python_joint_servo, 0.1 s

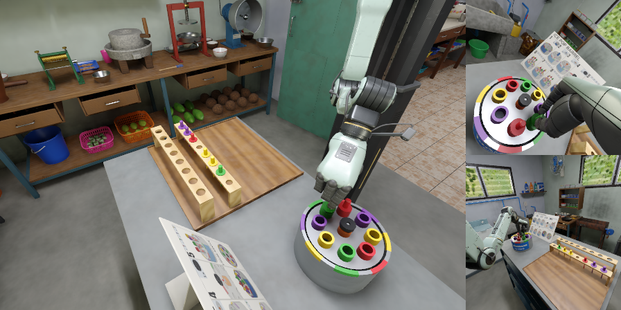R joints -47 7 113 -11 -86 15, 456 364 178, 0 -2 -100, 88 47 -1, 1, tips 20 41 149, 22 68 150, 8 54 76, -14 52 67. Torso joints 818. Camera 840 594 648, -32 -69 -65, -90 43 0
arm.servo_j([-0.813, 0.129, 1.974, -0.200, -1.499, 0.265])
arm.gripper.move(0.001)
arm.move_thumb(0.020, 0.041, 0.149)
arm.move_index(0.022, 0.068, 0.150)
arm.move_middle(0.008, 0.054, 0.076)
arm.move_ring(-0.014, 0.052, 0.067)
torso.move(0.818)

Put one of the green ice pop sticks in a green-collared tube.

arm.servo_j([-0.813, 0.118, 1.959, -0.201, -1.468, 0.272])
arm.gripper.move(0.000)
arm.move_thumb(0.021, 0.050, 0.146)
arm.move_index(0.023, 0.058, 0.147)
arm.move_ring(-0.013, 0.051, 0.068)
